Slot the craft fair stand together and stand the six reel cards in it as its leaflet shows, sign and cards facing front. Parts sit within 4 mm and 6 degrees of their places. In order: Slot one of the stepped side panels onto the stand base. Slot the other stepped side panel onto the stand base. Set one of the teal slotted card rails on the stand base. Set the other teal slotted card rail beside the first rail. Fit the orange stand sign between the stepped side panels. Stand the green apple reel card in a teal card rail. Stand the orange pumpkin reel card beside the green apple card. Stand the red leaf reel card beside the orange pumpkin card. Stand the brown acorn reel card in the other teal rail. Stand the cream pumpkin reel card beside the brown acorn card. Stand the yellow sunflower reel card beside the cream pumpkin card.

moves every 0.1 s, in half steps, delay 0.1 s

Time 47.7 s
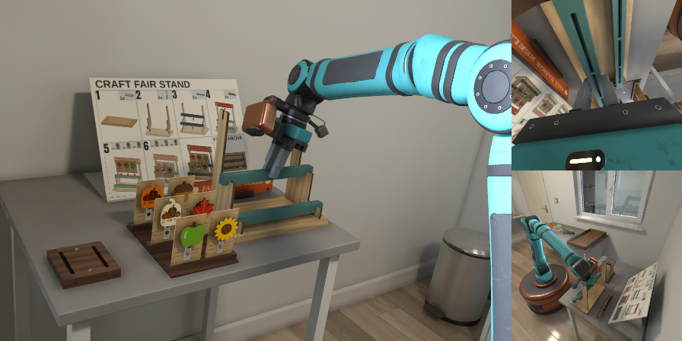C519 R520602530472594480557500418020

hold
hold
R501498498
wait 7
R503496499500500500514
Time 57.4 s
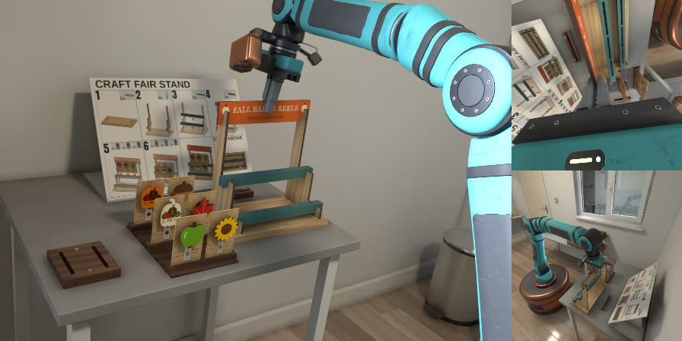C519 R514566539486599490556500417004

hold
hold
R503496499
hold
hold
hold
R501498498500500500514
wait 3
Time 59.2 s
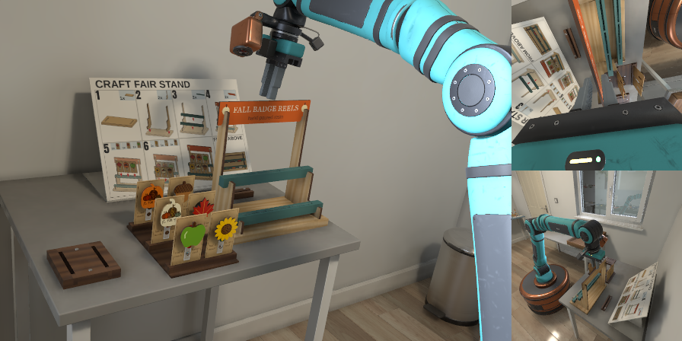C519 R512556536486599491556500417018

R454500383506500496500
R452522373506500496500
R451538370508500497500
R452550373508500497500
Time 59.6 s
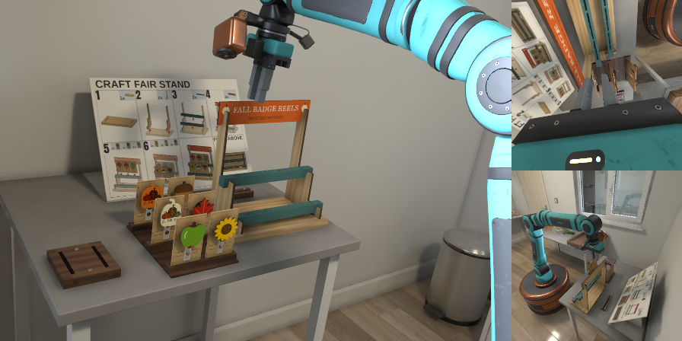C519 R505557518489599494556502417018

R451558375508500497500
R450562377506498496500
R450566379506498496500
R449570380506500496500
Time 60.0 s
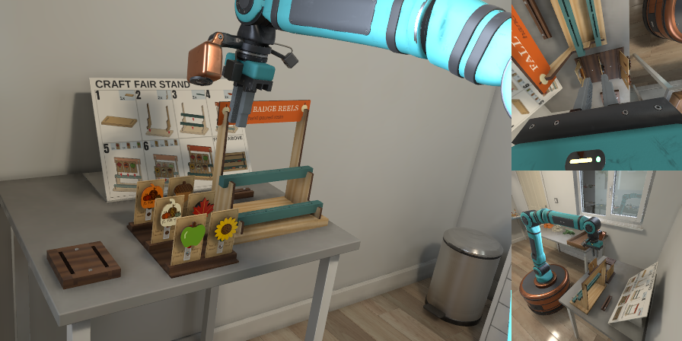C519 R496568496492600499556504418018

R448572382508500497500
R447572384508500497500
R447574386506500496500
R448576389506500496500
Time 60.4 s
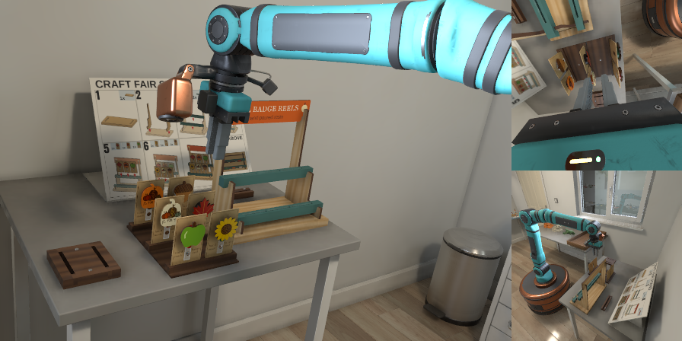C519 R487580478494600504556506418018

R448582393506500496500
R454586406
R462586422
R475578449
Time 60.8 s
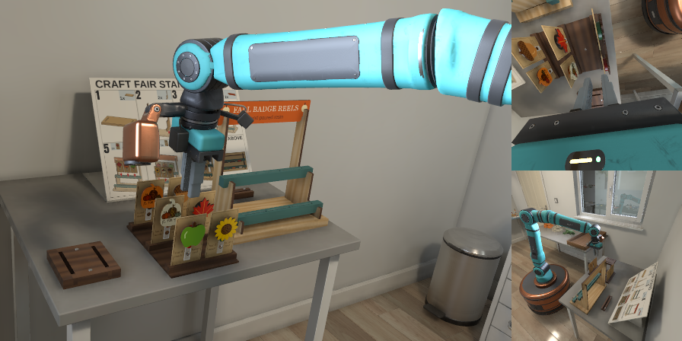C519 R480592464497600506556507418018

R488564471
R496542488
hold
hold
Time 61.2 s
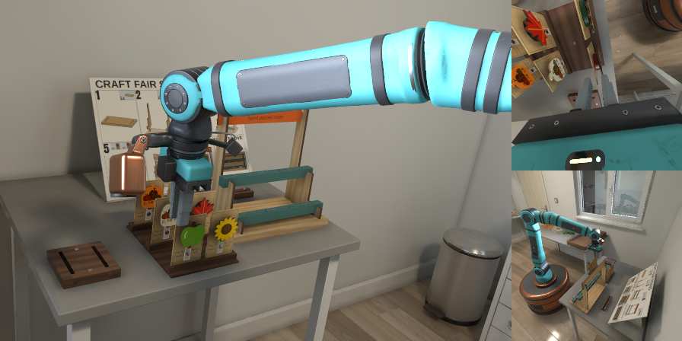C519 R477602459497600506556507418018

hold
hold
R503494497
R505492498499498502500
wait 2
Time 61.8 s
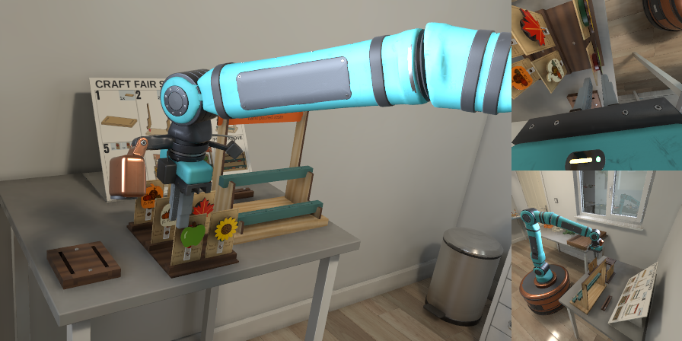C519 R477603459496600506557507418018

hold
hold
R501498498500500500482
hold
hold
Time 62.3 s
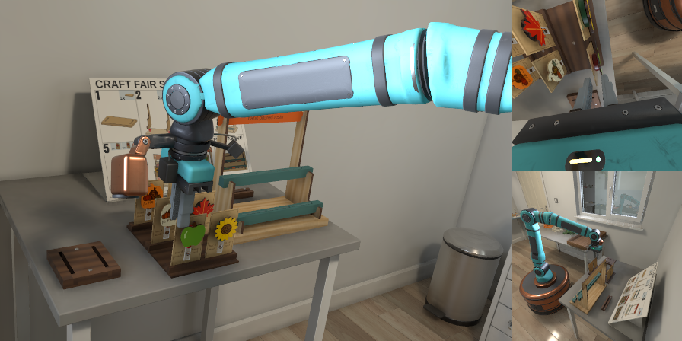C519 R478602459496600506557507418015

hold
R503488497
R503470497
R500446500
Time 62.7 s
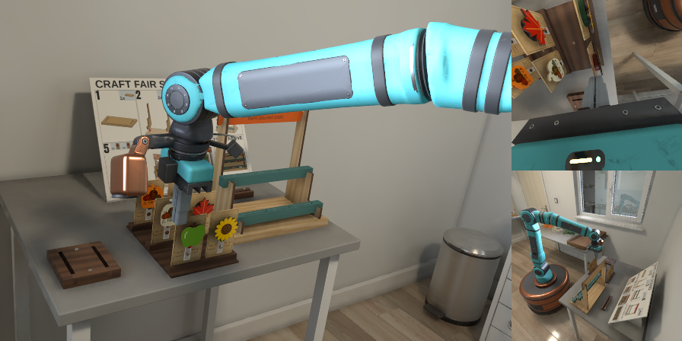C519 R477602459496600506557507418001

R493420508501500498500
R491404527
R493390549500500496500
R508390570
